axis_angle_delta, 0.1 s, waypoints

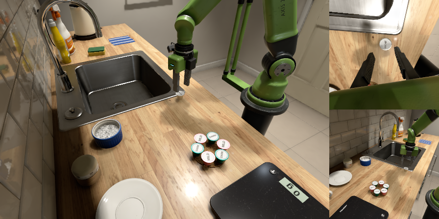R 269 -169 64, 1 -1 -100, -95 -33 -1, 52. Camera 591 347 457, -33 -69 -64, -89 45 -2

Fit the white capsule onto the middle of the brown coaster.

position: -0.2 -0.9 -1.0; rotation: 0.21 0.67 -0.72 1.2
